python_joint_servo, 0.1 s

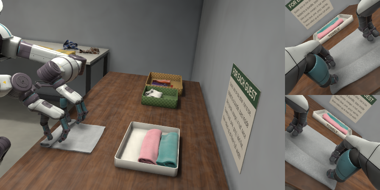R joints 134 71 -107 125 48 -59 66, 706 -298 840, 10 -1 -99, 99 4 10, 28, tips 21 34 153, 30 83 155, 6 82 154. L joints 111 21 -80 113 36 -93 79, 713 -118 838, 10 0 -99, -99 10 -10, 29, tips 21 -33 153, 30 -83 154, 6 -82 154. Torso joints 291. Base. Camera 1151 -1237 1402, -10 94 -33, 99 14 9
right.servo_j([2.345, 1.243, -1.862, 2.188, 0.843, -1.027, 1.144])
right.gripper.move(0.028)
right.move_thumb(0.021, 0.034, 0.153)
right.move_index(0.030, 0.083, 0.155)
right.move_middle(0.006, 0.082, 0.154)
left.servo_j([1.929, 0.370, -1.400, 1.974, 0.628, -1.625, 1.378])
left.gripper.move(0.029)
left.move_thumb(0.021, -0.033, 0.153)
left.move_index(0.030, -0.083, 0.154)
left.move_middle(0.006, -0.082, 0.154)
torso.move(0.291)
base.move(0.000, 0.000, 0.000)

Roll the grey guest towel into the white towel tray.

right.servo_j([2.350, 1.244, -1.859, 2.189, 0.851, -1.030, 1.140])
right.gripper.move(0.029)
right.move_thumb(0.021, 0.033, 0.153)
right.move_middle(0.006, 0.083, 0.154)
left.servo_j([1.932, 0.370, -1.395, 1.977, 0.630, -1.628, 1.378])
left.gripper.move(0.030)
left.move_thumb(0.021, -0.032, 0.153)
left.move_middle(0.006, -0.083, 0.154)
